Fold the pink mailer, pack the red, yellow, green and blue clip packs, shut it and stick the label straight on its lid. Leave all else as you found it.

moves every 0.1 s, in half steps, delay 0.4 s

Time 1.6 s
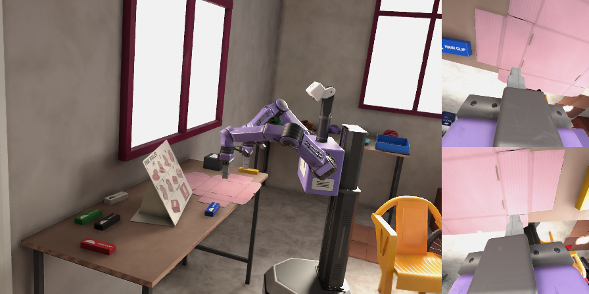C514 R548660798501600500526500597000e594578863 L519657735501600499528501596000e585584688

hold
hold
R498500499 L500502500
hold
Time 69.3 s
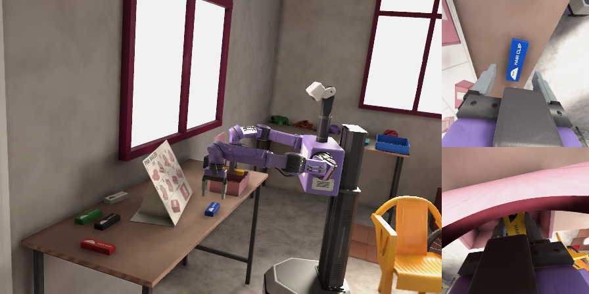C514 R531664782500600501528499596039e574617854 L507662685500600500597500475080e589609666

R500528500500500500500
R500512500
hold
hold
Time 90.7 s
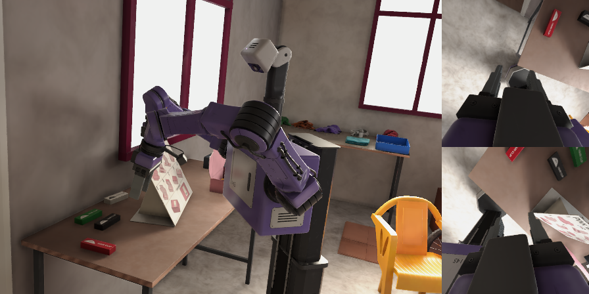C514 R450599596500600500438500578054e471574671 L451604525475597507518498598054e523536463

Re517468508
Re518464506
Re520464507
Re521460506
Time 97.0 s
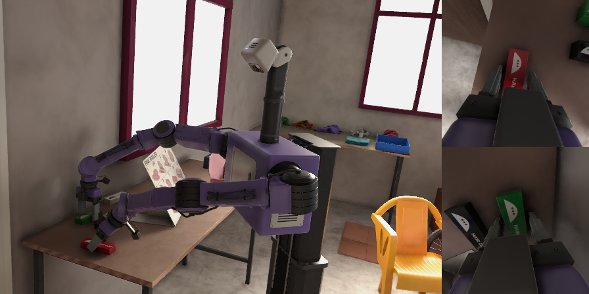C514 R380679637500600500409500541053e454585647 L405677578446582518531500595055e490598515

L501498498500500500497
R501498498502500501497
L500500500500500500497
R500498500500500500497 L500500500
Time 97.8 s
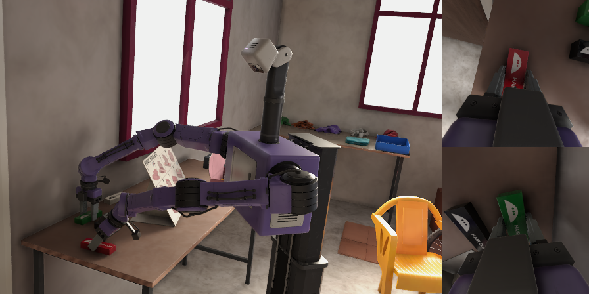C514 R380679637500600501409500541041e454585647 L405677578446582518531500595043e490598515

hold
L500500500500500500496
L500500500500500500509
hold
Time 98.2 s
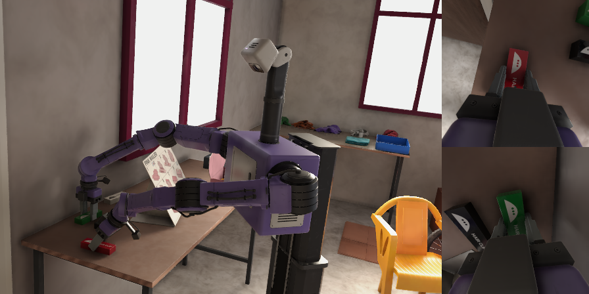C514 R380678637500600500409500541039e454585647 L405677578446582518531500595039e490598515

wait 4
R500478500 L500478500
R504454495500502500500 L505456494
R523428462499508502500 L523436460500496497500e486434429
R551416426497518500500 L549428422499494494500
R574414395497528500500e529418534 L567426391497490490500
R586416382498536499500 L575426377496488489500
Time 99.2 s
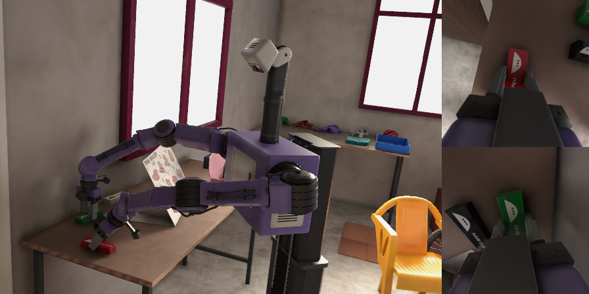C514 R380676637500600500409500541039e454583648 L405674578446582518531500595039e489596514

R593428380498538499500 L578428373494486485500e525404381
R599438382498538499500 L575428374494484485500e535414386
R602444381500534497500 L575428374493480482500e546420392
R603444380501530498500 L573428373496478482500e555424401
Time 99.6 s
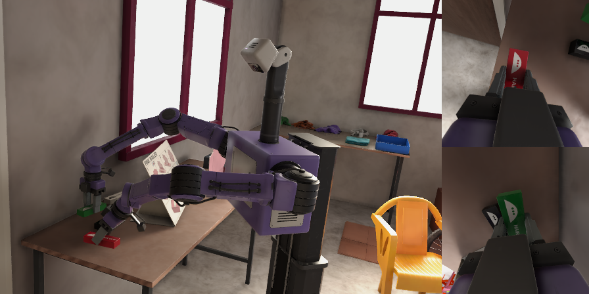C514 R390662623499600499415500553039e459570654 L414662564448584515527500596039e488580495

R598444383502526497500 L572428371496478482500e565428404
R588448393501520498500 L570428370498478483500e575436404
R563460423501514498500 L570428370499478484500e584444405
R540476453 L571430373499480484500e591456406
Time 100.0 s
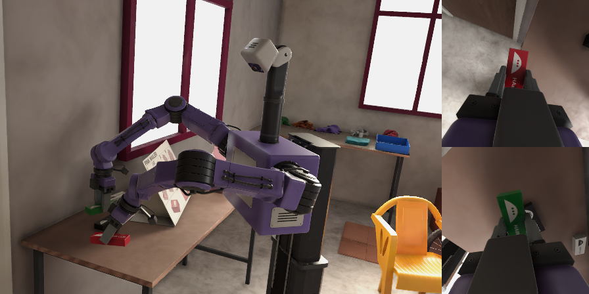C514 R406652603499600499427500569039e462558652 L426650543454588507517501599039e495566477

R520488477 L567432381501484488500e597468411
L562438391e597480418
L546454419
L528472449500498497500
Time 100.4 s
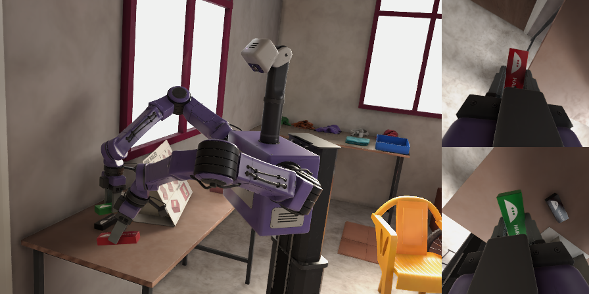C514 R417645589499600500434499575039e464549646 L437638522461592501505501600039e508556460

L514488475
hold
hold
hold
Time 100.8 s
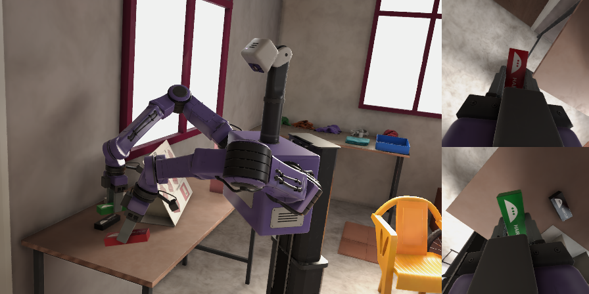C514 R419644588500600500434500575039e464549646 L446630507463593501501500600039e521554449

hold
hold
hold
B498500503
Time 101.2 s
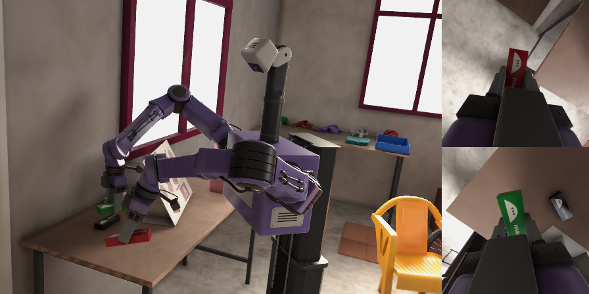C514 R418645588500600500434500575039e464549646 L446629506464593500501500600039e522553448

B494500510
B489500519
B483500528
R504496498 L505498496 B477499536
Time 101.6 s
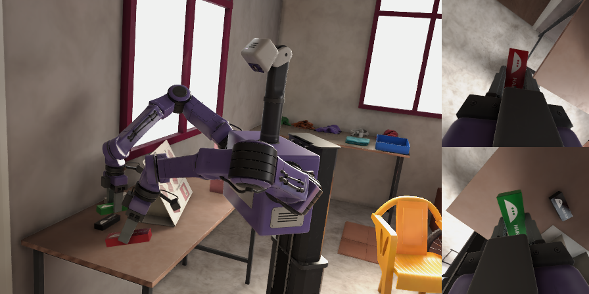C514 R418645587500600500434500575039e464549645 L446629505464593500501500600039e523553448

R504498498 B471499544
B467499550
R503498500 L504498501 B464499556
B461499564
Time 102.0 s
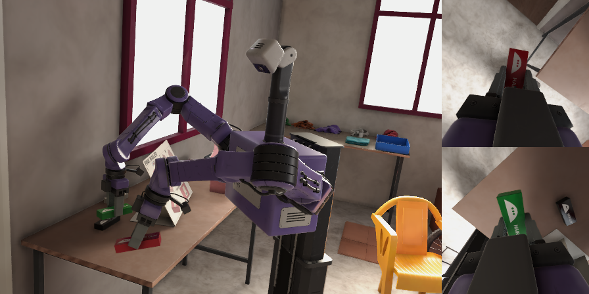C514 R423645576500600500427500568039e462549638 L459629497464593496491500600039e541553448

B458498570
R501498498 B456498575
B456498578
L502498501 B456498578
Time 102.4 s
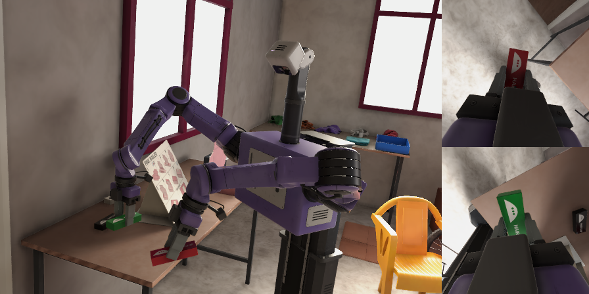C514 R435645560500600500417500556039e464549629 L483629488465593491475500597039e567554451

B457498578
B458498576
B461498572
B464498567
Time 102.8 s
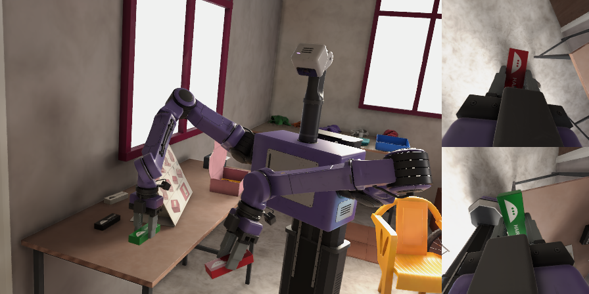C514 R457644540500600500407500536039e469549614 L521629481468593483454500589039e609554464

B468499560
R497502500 B472499551
B477499542
R496502502 L496500499 B483500533
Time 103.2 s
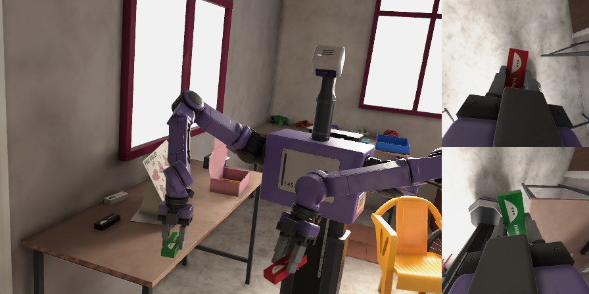C514 R484644525500600500401500512039e478549598 L560629483473593476434500575039e655554492

L496502499 B489500522
L496502499 B494500512
R496502499 L496502499 B496500505
B492500500
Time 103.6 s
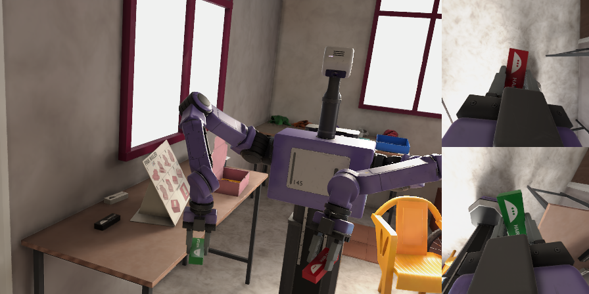C514 R499644520500600500400500499039e484549592 L580629488476593473425500566039e673554509

B484500497
B475500493
B467500489
L501496506 B460501485
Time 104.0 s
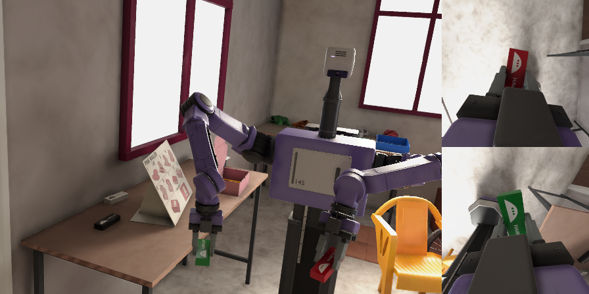C514 R501645520500600500400500497039e485549593 L582630490477593473423500564039e675553513

B454501483
B448501482
B442501482
B437502480
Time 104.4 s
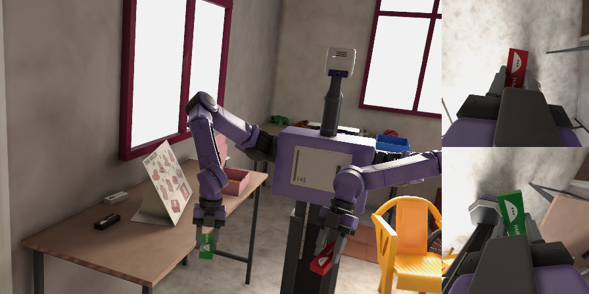C514 R504645535500600500400500500039e490549607 L584629503476593473425500566039e677553523

R502496504 B433502479
L500498503 B430502479
B428502480
B426502479
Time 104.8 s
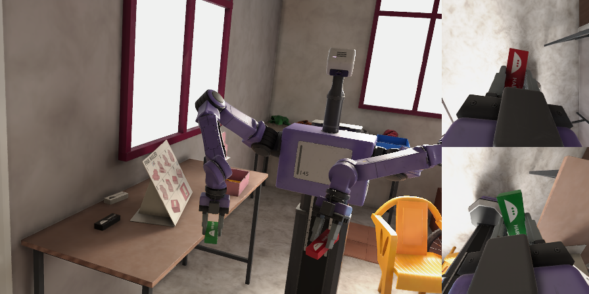C514 R508645563500600500400500505039e498549636 L587630526475593474429500570039e681553541

B426502479
B427502479
B428502479
B430501480
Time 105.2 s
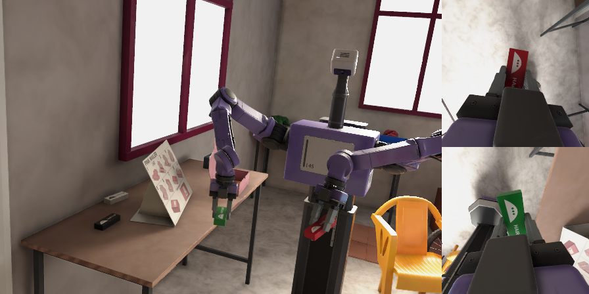C514 R517645598500600500401500512039e512549671 L593629556473593476433500575039e688553565

B434501482
R501500498 B438501482
B442501482
B448501484
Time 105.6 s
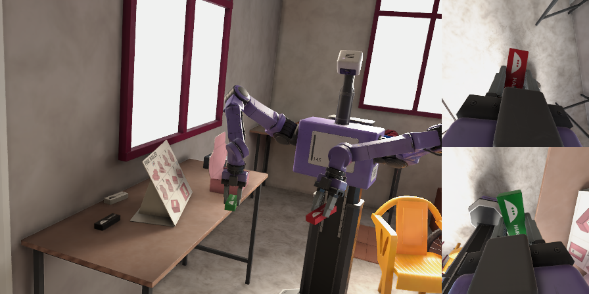C514 R526645628500600500401500517039e523549697 L600629581472593477438500578039e694553582

B455501486
B461501489
B468501492
B476500494
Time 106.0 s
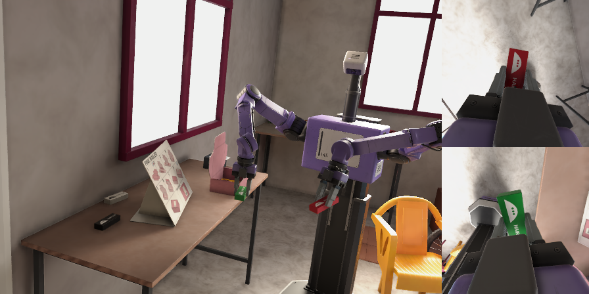C514 R538644659500600500403500523039e541549731 L609629608471593479442500582039e704553606

B485500496
B492500498
B498500496
B500500490
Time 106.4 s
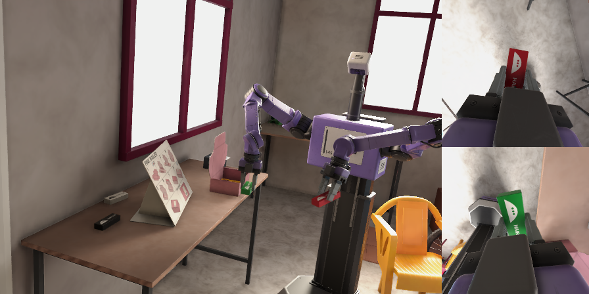C514 R545644674500600500403500526039e550549746 L614629621470593480445500583039e709553616

B501500481
R500500503 B500500472
B500500463
R499500504500502500500 B500500455
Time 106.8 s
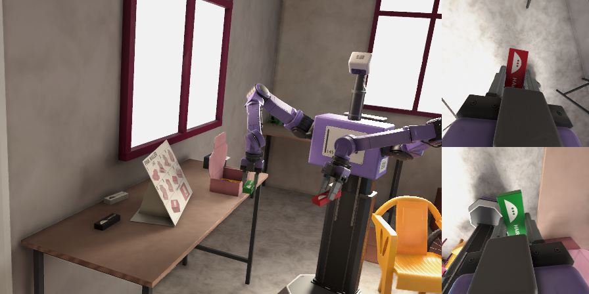C514 R545645676500600500404500527039e551549749 L614629623470593480446500584039e709553617

L499500502 B500500449
B500500442
L499500502 B500500436
B500500430
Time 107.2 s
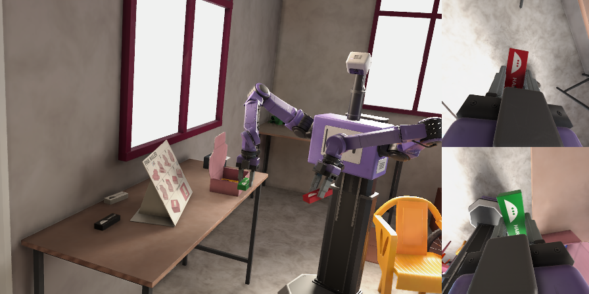C514 R541645687500600500406500535039e553549757 L605629628468593483453500588039e701553615

B500500426
L499498502 B500500422
R500498503 B500500418
B500500416
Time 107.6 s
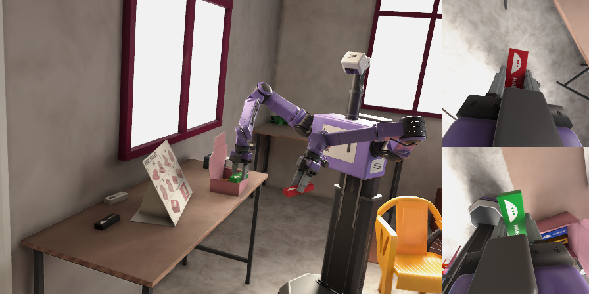C514 R535645711500600500414500551039e558548777 L587629642466593489469500595039e681553612

B500500415
B500500415
B500500415
B500500416
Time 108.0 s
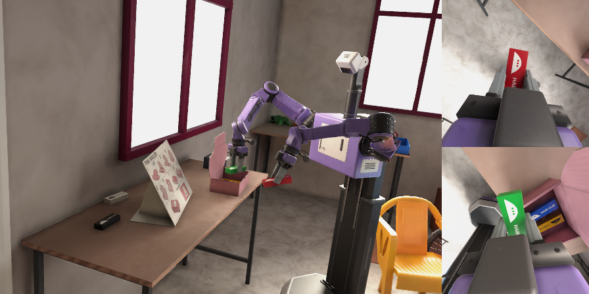C514 R533645748500600500431500572039e575548808 L566629668464593498495500600039e645553615

B500500419
B500500423
R501500498 B500500427
B500500432
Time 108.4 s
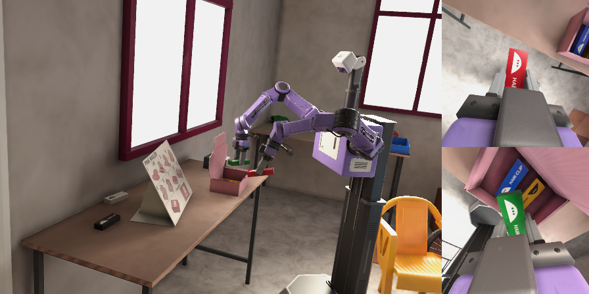C514 R541645782500600500450500587039e596548830 L553629696465593507520500598039e617553626

L501500498 B500500438
B500500445
B500500451
R498500499 B500500459
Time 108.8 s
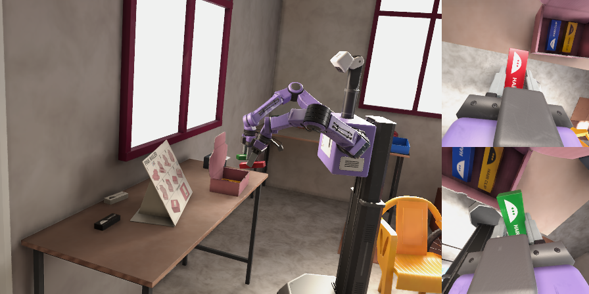C514 R553645807500600500468500595039e614548842 L548629720467593513538500592039e599553637

B500500467
L500500497 B500500476
R500498497 B500500485
R498498496 L501500496 B500500493
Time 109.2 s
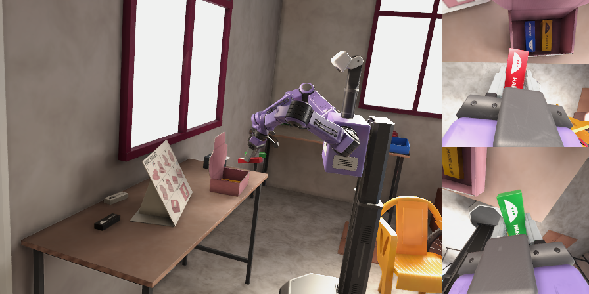C514 R566645825500600500483500599039e632548850 L547629740469593519552500585039e584553650

hold
hold
hold
hold
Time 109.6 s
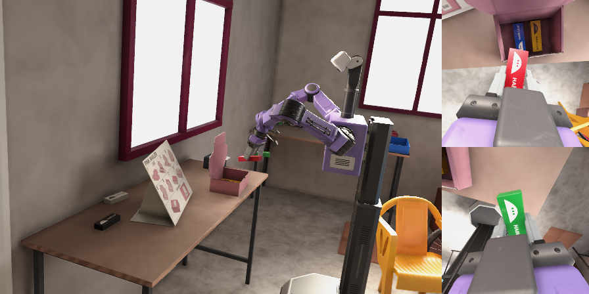C514 R572645832500600500490500599039e641548853 L548629748470593520557500582039e578553657

L473532522504492505500
L445564544506482512500
L421592561510468523500e462530597
L414598568513458530500e463540610
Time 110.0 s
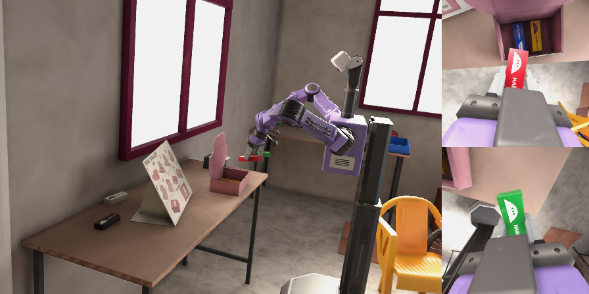C514 R571645831500600500490500599039e641548853 L548629748470593521558500582039e578553657

L418594566516458529500e468550609
L427584560514464525500e475556599
L448562543510476517500
L467538528506486512500
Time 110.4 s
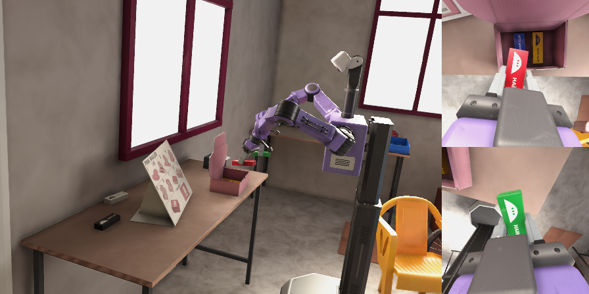C514 R571645831500600500490500599039e641548853 L539640754461590519547501588039e574556666

L485518514
hold
hold
hold
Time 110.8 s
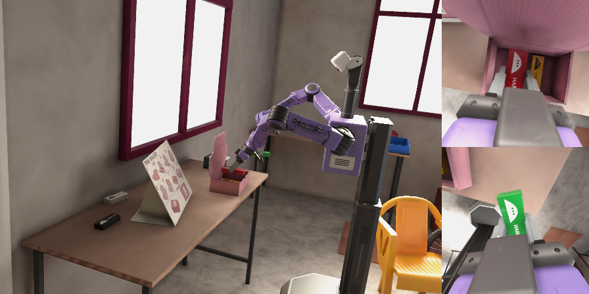C514 R571645831500600500490500599039e641548853 L527653764446583516529501596039e570565684

hold
L490514503
L484530508500502500500
L484546508
L491554506
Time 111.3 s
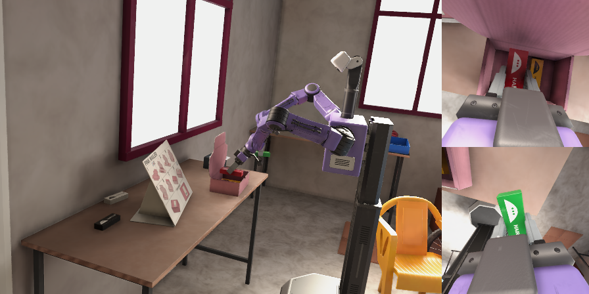C514 R571645831500600500490500599039e641548853 L526654765445582516528500596039e569566685

L496556502
L500554500e494538511
L501548498
L501538498500500500515
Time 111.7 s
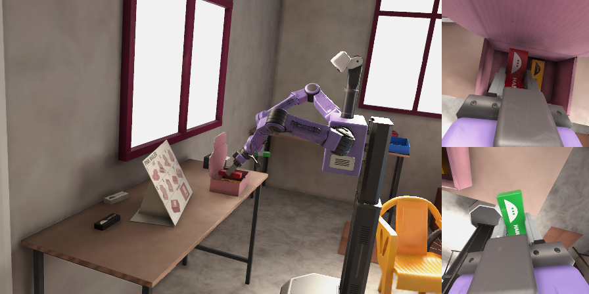C514 R571645831500600500490500599039e641548853 L524659766445582516528500596039e569570688

hold
hold
L500502500
hold
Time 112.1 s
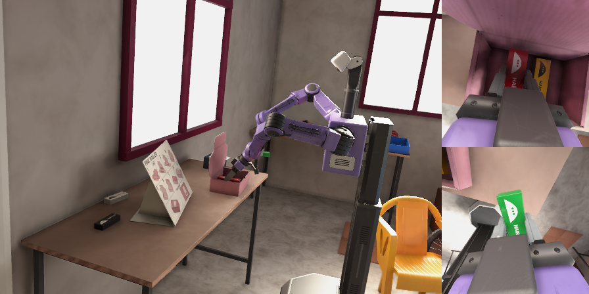C514 R571645831500600500490500599039e641548853 L524668766445582516529500596039e568575690

hold
L507480498
L514452498
L520410503500500497500e507442480
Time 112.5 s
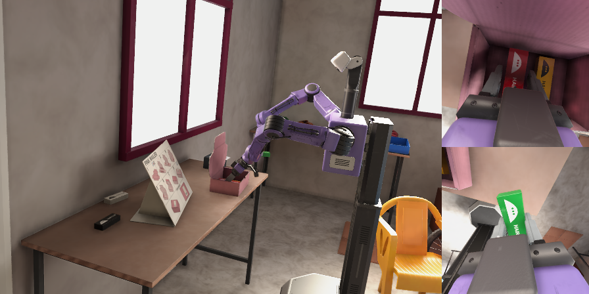C514 R571645831500600500490500599039e641548853 L524670766445582516529500596054e568576690

R498500493 L523376510495502494497e513428480
R474504461500506500500 L524356518492512487500e516424475
R446510422503514500500 L522348524489524482500e518432469
R425514391504522498500 L519344524491540476497e514450461
R415518376504526498500 L512344517493552472500e510468450
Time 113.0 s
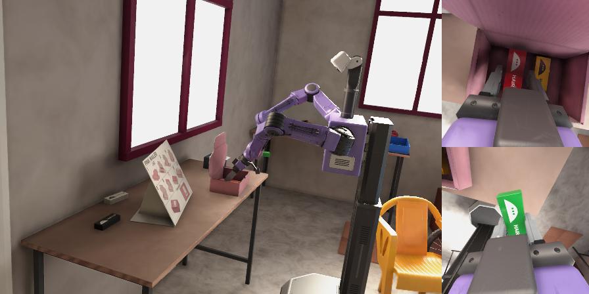C514 R571645831500600500490500599039e641548853 L526664766445582516529500596054e568571688

R416518372503530500500 L500344500499564472500e507488435
R418520373502532501500 L490348483506572475500e503506427
R415524376498534503500 L473358460516578479500e501524416
R413530379496532505500 L457374438525580486500e499538414
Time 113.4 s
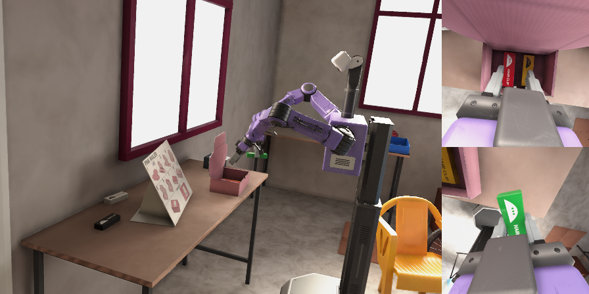C514 R565646822501600501496499600039e632548846 L529640769454587517539502592048e571560683

R413536387495528504500 L439404419531582496500e497554420
R419538399496522502500 L423434409535580504500e498566433
R438528426498514503500 L410474410539578512500
R462518454498508503500 L404508415540576517500
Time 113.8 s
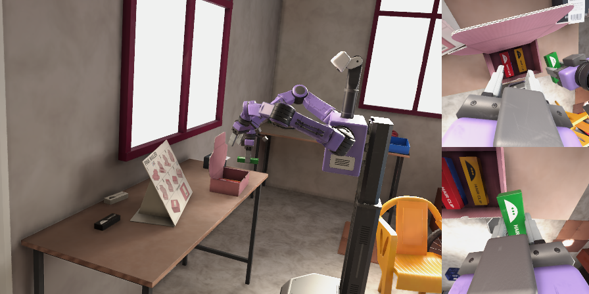C514 R549650799502600502516497599039e613554824 L528612766480592534574491567048e572561668

R482508481 L404550425536574522500
L412580441535570524500
R497500500 L436608469527560520500
L462616497521550516500
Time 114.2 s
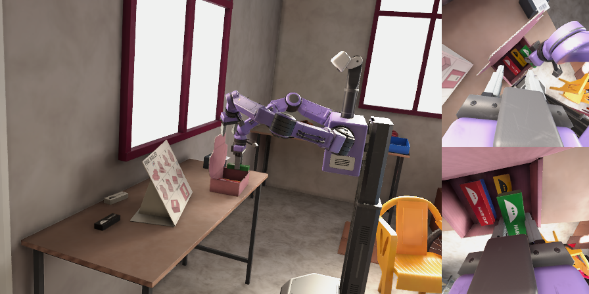C514 R536655783501600501528499596039e605564812 L515602752500582557596484524048e571572660

L486596509512534511500
L497562510505520506500
L501528506502508504500
hold
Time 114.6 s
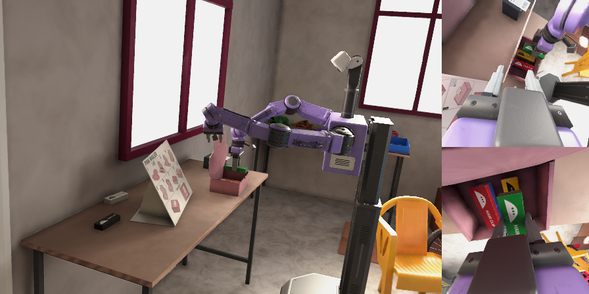C514 R535656782500600500529500596039e605564811 L501614743516571568598494483048e567584670

hold
hold
hold
hold
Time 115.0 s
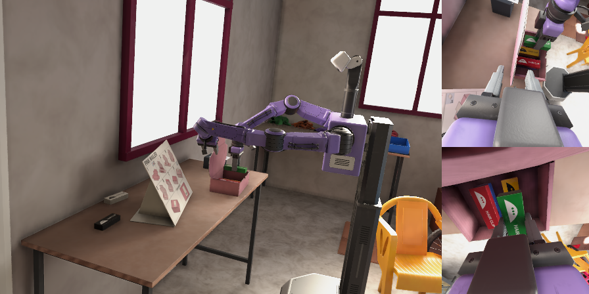C514 R535656782500600500529500596039e605564811 L500625745521569569596499472048e567588676

L500500500
hold
R502500501
hold
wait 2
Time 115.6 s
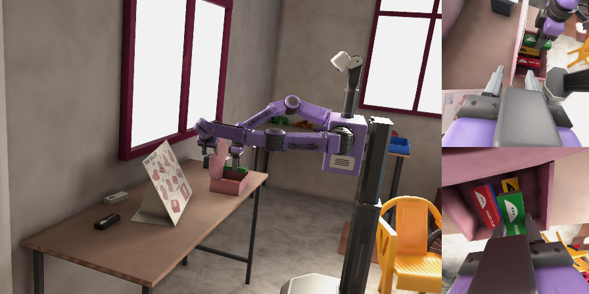C514 R535656782500600500529500596039e605564811 L500625745521569569596499472048e567588676

R484514505
R471532508
R473548510
R484554505
R495556504
R500554500
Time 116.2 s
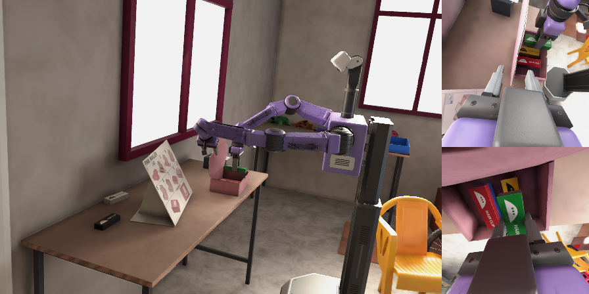C514 R534657782500600500529500596039e604567810 L500625745521569569596499472048e567588676

R501548498
R501538498500500500514
R500522500
hold
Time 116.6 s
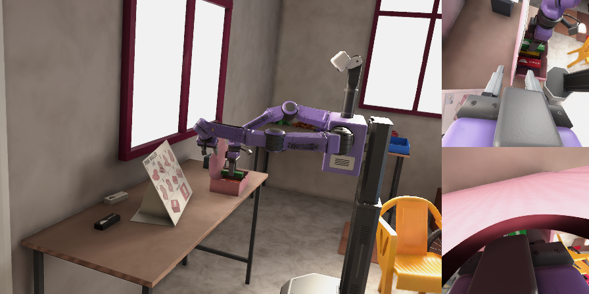C514 R531666783500600500529500596039e602575808 L500625745521569569596499472048e567588676

R500502500
hold
hold
hold
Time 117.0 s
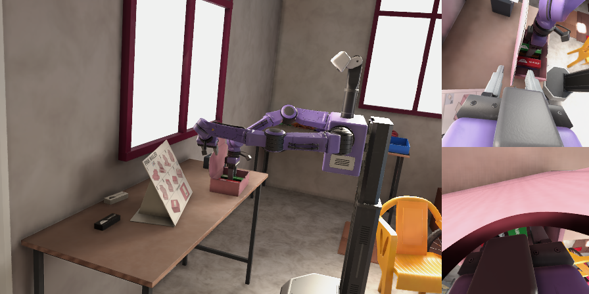C514 R531672783500600500529500596053e601578807 L500625745521569569596499472048e567588676

Re501514518
Re504524531
Re506538542
Re506542539
Re508548536 Le500500500
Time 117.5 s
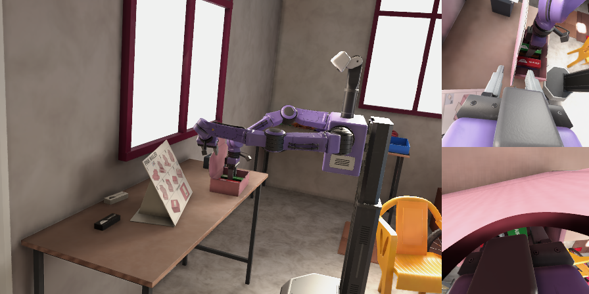C514 R531672783500600500528500596053e601578807 L500625745521569569596499472048e567588676

Re509552532
Re511554528 L500498500
Re510554520
Re511556516
